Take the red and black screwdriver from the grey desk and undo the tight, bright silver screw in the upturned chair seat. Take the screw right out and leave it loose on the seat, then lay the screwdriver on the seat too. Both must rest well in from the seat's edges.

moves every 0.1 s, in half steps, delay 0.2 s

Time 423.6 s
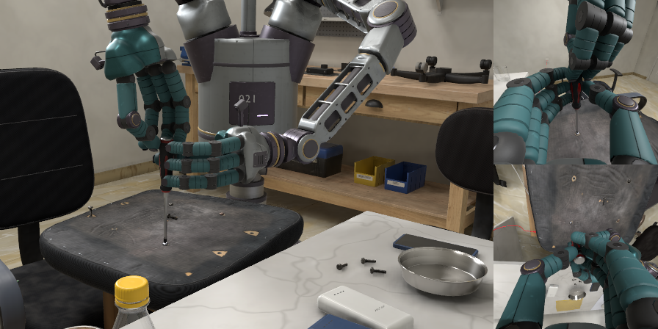C514 R452562557519598504548487587008t500490727i537502730m500526737r463525738e397451654 L460574557416499446446500584025t500529731i537473730m500476733r463481737e597504660

R494562505501476510500 L498532504502484496500
R494562505501476510500 L498532504503484495500
R495562507502476511500 L498532504503486495500
L498534504502490496500
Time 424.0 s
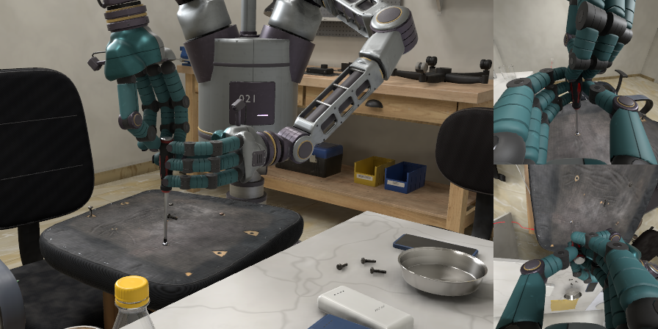C514 R452563556520598505541487590008t500490726i537502730m500527737r463525738e398453653 L460574557421499439439500579025t500528731i537472731m500475733r463481737e600509663

hold
R494562508499484511500 L500532503
R494562508
hold
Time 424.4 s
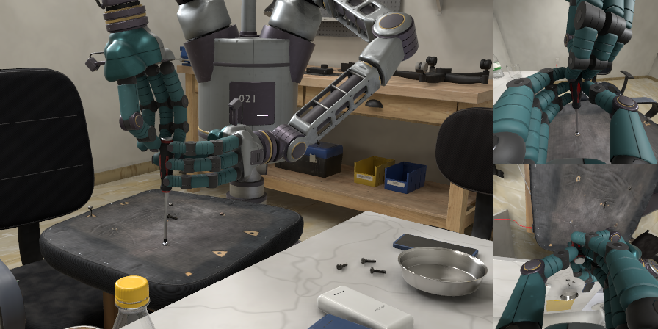C514 R452563556520598507538486591008t500491726i537502730m500527737r463525738e399454652 L460574558423498436436500577025t500528731i537472731m500475733r463481737e601511664

hold
R494562508501482513500 L500534503503492495500
R494562508499478511500 L499536501503490495500
R495564507499476511500 L500536503502488496500
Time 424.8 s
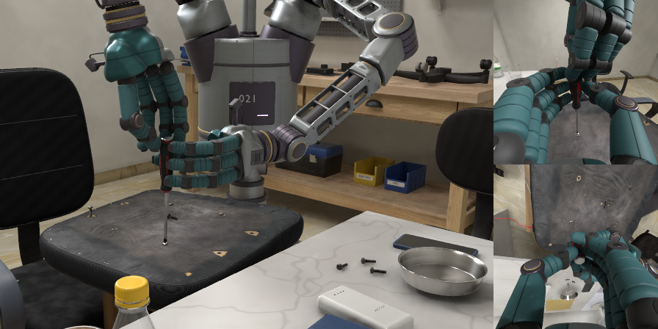C514 R452563556520598507537486592008t500491726i537502730m500527737r463525738e399454652 L460574558424499435435500576025t500528731i537472731m500475733r463481737e601512664

R495564507499478511500 L500538503502488496500
R495564507501476513500 L500538503503490495500
R493564507501476513500 L497538503503490495500
hold
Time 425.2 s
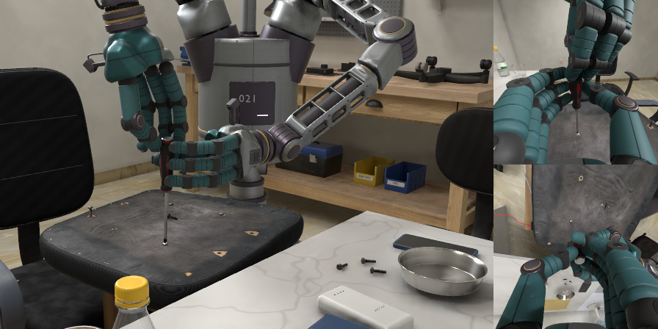C514 R452563556520598508532486594008t500491726i537502730m500527737r463525738e401455651 L460574558427498431431500573025t500528731i537472731m500475733r463481737e601515666

hold
hold
R494564508498480513500 L500538503503494495500
R494564508498478513500 L500538503503490495500
R494564508499476511500 L500538503503490495500
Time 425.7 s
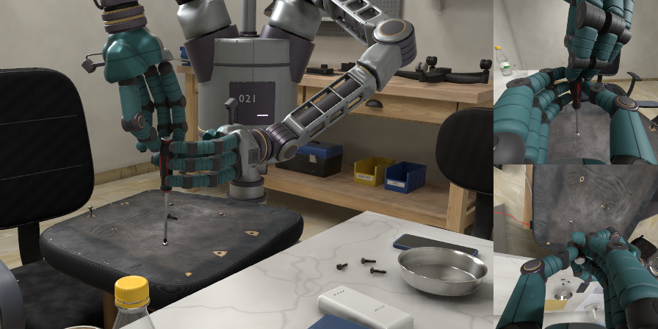C514 R452563555520598508530486594008t500491726i537502730m500527737r463525738e401456651 L460574558429498430430500571025t500528731i537472731m500475733r463481737e601516666

R494566508499476511500e516530488 L500538503503490495500
R493564507498476513500e513526491 L499540501503490495500
R493564507498478513500 L499540501503490495500
hold
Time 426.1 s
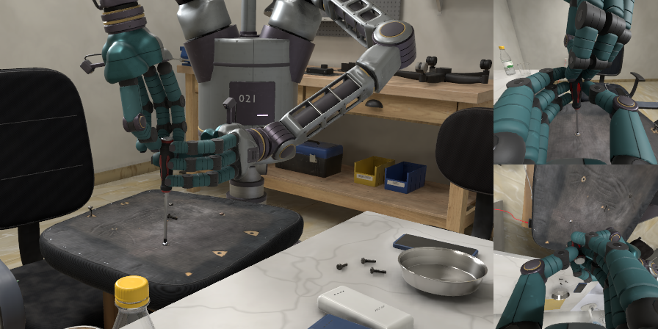C514 R452563555521597509526485595008t500491726i537502730m500527737r463525738e402457651 L460574558432498427427500568025t500528731i537472731m500475733r463481737e601518667

hold
R494564508498478513500 L500540503502494496500
R494566508498476513500
R493566507498476513500 L499540501503492495500
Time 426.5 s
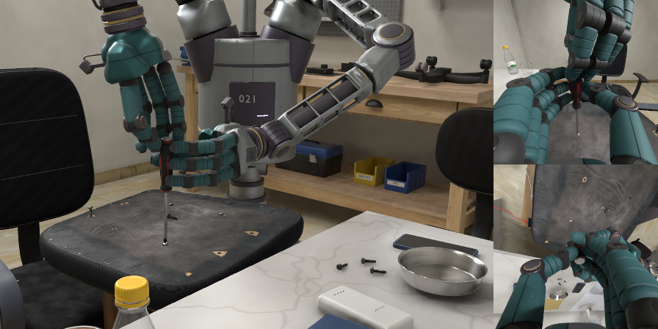C514 R452563555521597510524485596008t500491726i537502730m500527737r463525738e402458650 L460574558433498426426500567025t500528731i537472731m500475733r463481737e601519667

R493566507498476513500 L499540501
R493566507498476513500 L499540501504492496500
hold
R494566508496478514500
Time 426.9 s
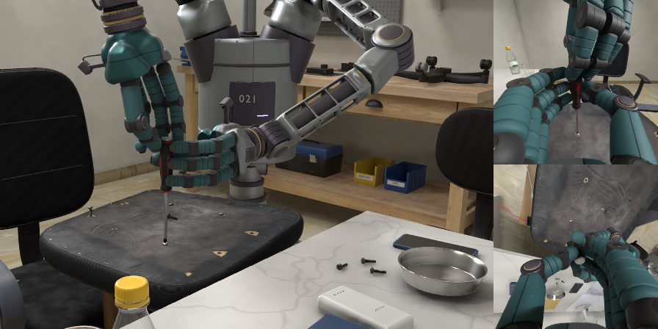C514 R452563555521597511520485597008t500491726i537502730m500527737r463525738e403459650 L460574558435498424424500565025t500528731i537472731m500475733r463481737e600520667

L500540503503496495500
hold
R493566507
R493566507498480513500
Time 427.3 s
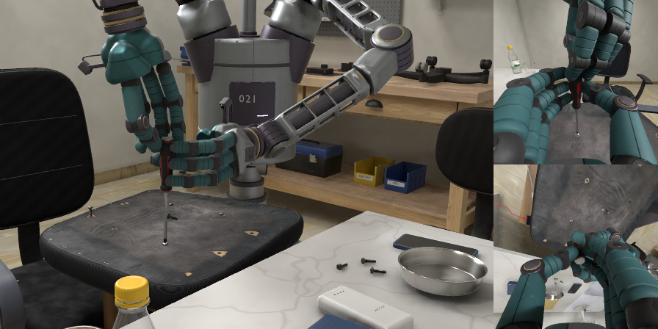C514 R452563555520597511519485597008t500491726i537502730m500527737r463525738e404458650 L460574558436498423423500564025t500528731i537472731m500475733r463481737e600520667

L499542501503494495500
R494566505498478513500 L499542501503492495500
R494566505496476514500 L500542503504490496500
R494566505496476514500 L500542503504490496500
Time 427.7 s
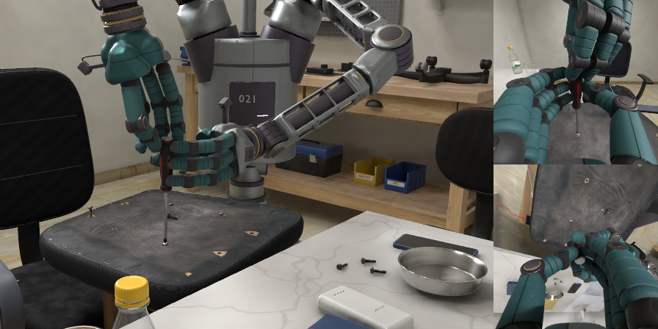C514 R452563555520597511518485597008t500491726i537502730m500527737r463525738e404459649 L460574558437498422422500563025t500528731i537472731m500475733r463481737e600520667

R493566507496476514500 L498542504503488495500
R493566507498476513500
L499542501504492496500
hold
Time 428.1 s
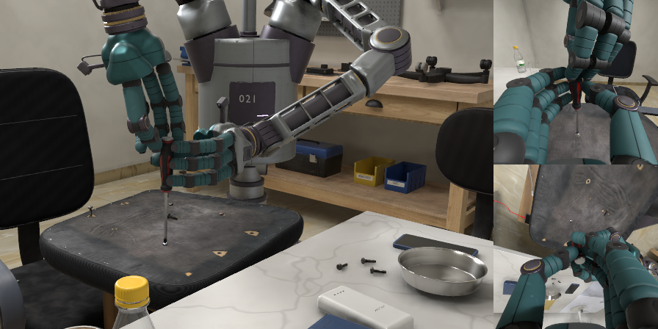C514 R452563555520597513513485598008t500491726i537502730m500527737r463526738e406460648 L460574558441498419419500559025t500528731i537472731m500475733r463481737e598522667

hold
hold
hold
R493562507
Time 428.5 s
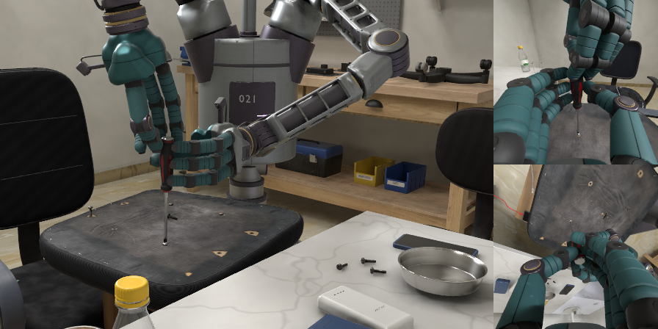C514 R452563555518597514507485599007t500491726i537502730m500526737r463526738e407460648 L460574558443498418418500557024t500530732i537475730m500477732r463482736e598523667

R493546507r500474492 L496530501
R493530507r500475492 L496518501
R493520507497498511500 L499514501e501498501
R494516508 L500512503e500502503
